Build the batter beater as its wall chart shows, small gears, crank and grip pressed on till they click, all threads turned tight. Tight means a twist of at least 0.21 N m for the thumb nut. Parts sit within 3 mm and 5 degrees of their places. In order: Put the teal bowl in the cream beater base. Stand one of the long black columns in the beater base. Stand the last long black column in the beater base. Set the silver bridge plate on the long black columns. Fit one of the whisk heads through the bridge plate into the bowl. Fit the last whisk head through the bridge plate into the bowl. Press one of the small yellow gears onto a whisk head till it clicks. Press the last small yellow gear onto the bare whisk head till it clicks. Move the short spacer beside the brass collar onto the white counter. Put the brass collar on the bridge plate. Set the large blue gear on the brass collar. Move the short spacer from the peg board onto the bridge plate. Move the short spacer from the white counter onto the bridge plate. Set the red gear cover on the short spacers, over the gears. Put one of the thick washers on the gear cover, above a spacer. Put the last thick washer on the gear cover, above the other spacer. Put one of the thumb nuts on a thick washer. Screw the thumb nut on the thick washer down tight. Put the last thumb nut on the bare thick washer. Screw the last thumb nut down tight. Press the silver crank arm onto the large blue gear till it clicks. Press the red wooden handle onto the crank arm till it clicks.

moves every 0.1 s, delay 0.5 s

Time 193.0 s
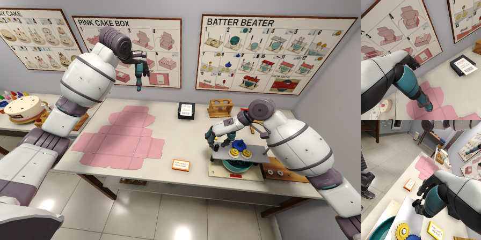C548 R548645338498600499401498511030t521533653i534583655m509583654e636628254 L455607412500600500487500401119t521513652i530370654m506370654e388611309

R554515512500515500500
R552518512500515500500
R551519512500515499500
R551520513500515499500
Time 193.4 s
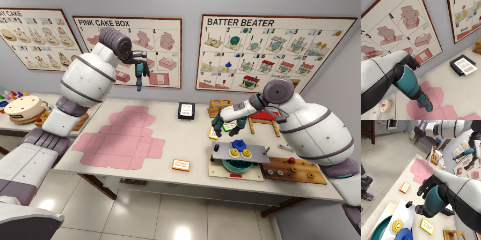C548 R558629340498600499402499521030t521533653i534583655m509583654e642622253 L455607412500600500487500401119t521513652i530370654m506370654e388611309

R551519513501515499500
R552520512501515499500
R552519512501515499500
R552519512500515499500
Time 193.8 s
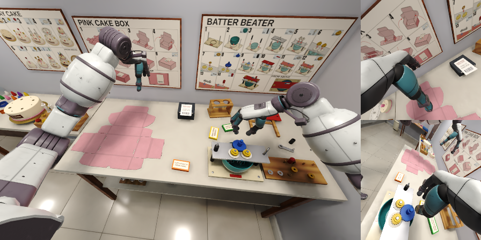C548 R580635345498600499409498542030t521533653i534583655m509583654e649618241 L455607412500600500487500401119t521513652i530370654m506370654e388611309

R551519513500515499500
R551520513501515499500
R551520512501515499500e500502492
R551520512500515499500
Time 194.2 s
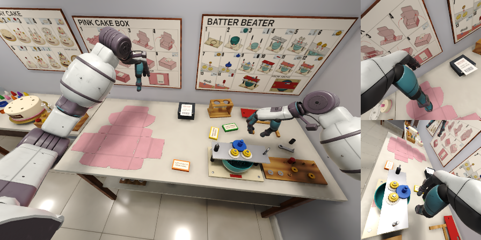C548 R602643350498600500421499561030t521533653i534583655m509583654e653616232 L455607412500600500487500401119t521513652i530370654m506370654e388611309

R551519513500515498500
R551519513501515498500
R551520513501515499500
R551520512500515499500
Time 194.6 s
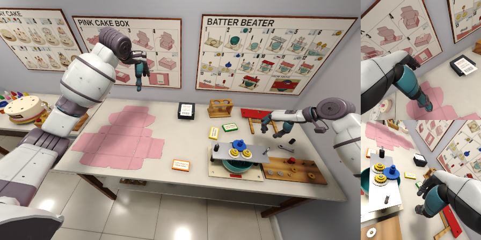C548 R624651355498600500436499577030t521533653i534583655m509583654e654615228 L455607412500600500487500401119t521513652i530370654m506370654e388611309

R551519513500515499500
R550519513500515498500
R548520512500514498500
R540519511501512498500
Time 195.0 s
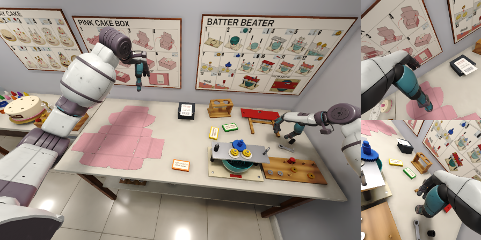C548 R645659360499600500454500589030t521533653i534583655m509583654e654616228 L455607412500600500487500401119t521513652i530370654m506370654e388611309

R530520508501509499500
R517519505501505499500
R506517502
R501513501
